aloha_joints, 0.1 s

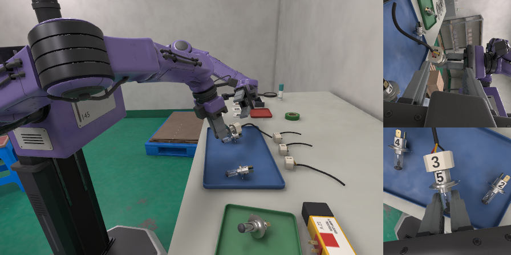R joints 110 16 73 96 72 78 18, 507 43 102, 27 15 -95, 64 -77 6, 15. L joints 106 40 39 67 58 -100 -18, 569 173 142, -14 -98 -11, -35 -6 93, 52. Torso joints 660. Camera 571 -573 382, -22 90 -38, 97 21 -7
[1.853, 0.695, 0.682, 1.161, 1.017, -1.739, -0.322, 0.56, 1.914, 0.281, 1.280, 1.684, 1.252, 1.358, 0.311, 0.16, 0.660]

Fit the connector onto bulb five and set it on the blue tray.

[1.854, 0.695, 0.682, 1.162, 1.017, -1.739, -0.322, 0.56, 1.934, 0.267, 1.248, 1.641, 1.303, 1.406, 0.077, 0.00, 0.660]
